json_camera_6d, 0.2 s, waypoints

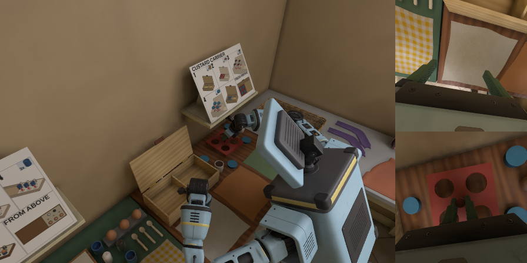R 175 41 1589, -34 48 81, 67 -49 57, 19. L 4 374 1091, 0 76 65, 67 -48 57, 110. Base. Camera 1141, 0 -76 -65
{"right": {"position": [0.175, 0.041, 1.589], "rotation": [-0.665, -0.731, 0.155, 0.666, -0.485, 0.566], "gripper": 0.019}, "left": {"position": [0.004, 0.374, 1.091], "rotation": [-0.745, -0.434, 0.507, 0.668, -0.482, 0.567], "gripper": 0.110}, "base": [0.000, 0.000, 0.000]}

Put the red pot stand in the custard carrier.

{"right": {"position": [0.190, 0.039, 1.570], "rotation": [-0.665, -0.729, 0.159, 0.666, -0.484, 0.568], "gripper": 0.000}, "left": {"position": [0.005, 0.374, 1.091], "rotation": [-0.745, -0.434, 0.507, 0.668, -0.482, 0.568], "gripper": 0.110}, "base": [0.000, 0.000, 0.000]}
